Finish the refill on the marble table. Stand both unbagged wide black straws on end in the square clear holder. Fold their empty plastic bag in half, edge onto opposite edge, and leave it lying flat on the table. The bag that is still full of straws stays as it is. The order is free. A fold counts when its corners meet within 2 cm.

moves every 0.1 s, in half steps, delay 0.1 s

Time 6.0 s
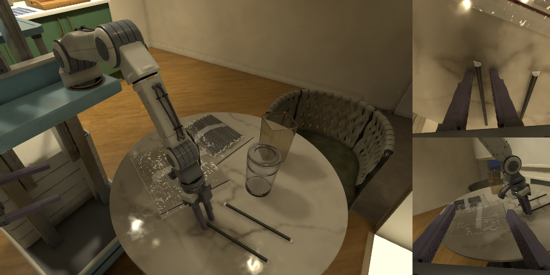C540 R407609342582507557553529420080e356531301 L497663346525595482558500582026e446547391

hold
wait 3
L500500500500500500487
hold
hold
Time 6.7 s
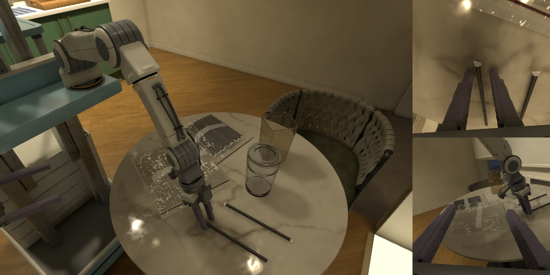C540 R407609342582507557553529420080e356531301 L496663346525595482558500582013e446547391

hold
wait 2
L500500500500500500496
hold
hold
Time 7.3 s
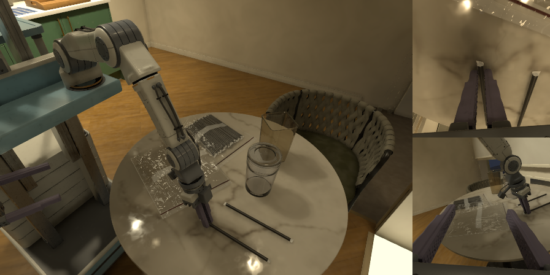C540 R407609342582507557553529420080e356531301 L497663346525595482558500582009e446547391

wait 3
L500492500
L500482500
L500460500498494502500
L502438502494488503500
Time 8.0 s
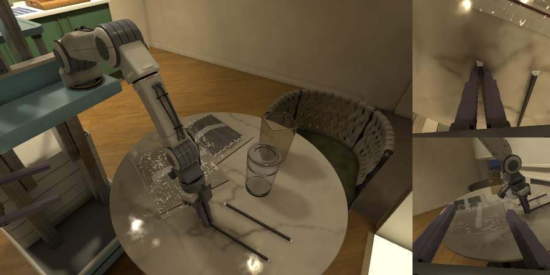C540 R407609342582507557553529420080e356531301 L496662346525595482558500582008e446545391

L503408504489476507500
L505384507483466510500
L505362507474454513500
L507348507468446516500
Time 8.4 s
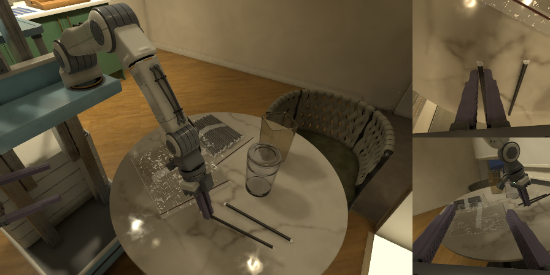C540 R407609342582507557553529420080e356531301 L497648347524595479547507588008e443534396

L509340509463440520500
L509336509459438521500
L509336509455440523500
L509334507453442523500
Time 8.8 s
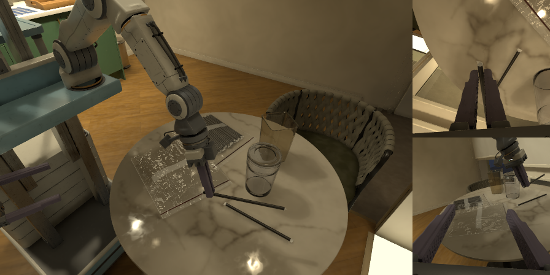C540 R407609342582507557553529420080e356531301 L498624348523592469516528595008e438518406

L511332507451444522500
L511332507449446522500
L515338510447446522500
L518348516447448524500
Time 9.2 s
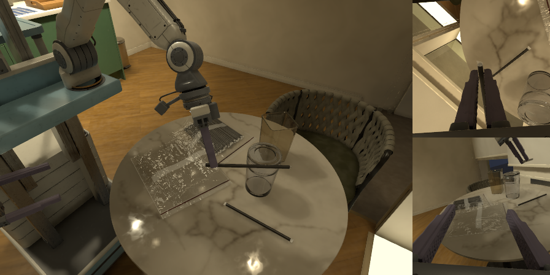C540 R407609342582507557553529420080e356531301 L500595349525583450480555581008e431507417

L528368532446446528500
L539392547448446532500
L554424569449442536500
L564448584451440538500
